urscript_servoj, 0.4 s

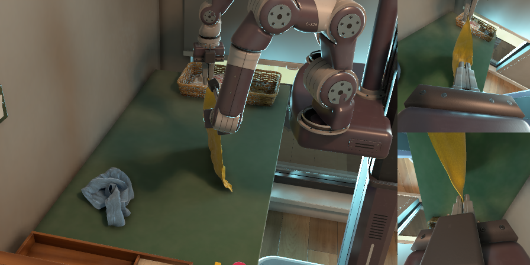R joints -11 18 28 98 0 35 -98, 428 -118 1037, 0 0 -100, 95 33 0, 6. L joints 26 2 66 101 -106 -64 -161, 342 114 1042, 23 -84 -49, -94 -32 9, 2. Torso joints 801. Base. Camera 126 1312 1744, 19 -83 -53, -97 -24 2
servoj([-0.1885, 0.3067, 0.4951, 1.7179, 0.0039, 0.6168, -1.7179]) # right
rq_move(238) # right
servoj([0.4567, 0.0383, 1.1467, 1.7556, -1.8582, -1.1086, -2.8150]) # left
rq_move(250) # left
set_torso([0.801])
set_base([0.000, 0.000, 0.0000])

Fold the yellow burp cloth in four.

servoj([-0.2010, 0.4495, 0.4673, 1.5741, 0.0041, 0.6410, -1.7056]) # right
rq_move(236) # right
servoj([0.4432, 0.1829, 1.1201, 1.5990, -1.8592, -1.1132, -2.7762]) # left
rq_move(255) # left
set_base([0.000, 0.000, 0.0002])
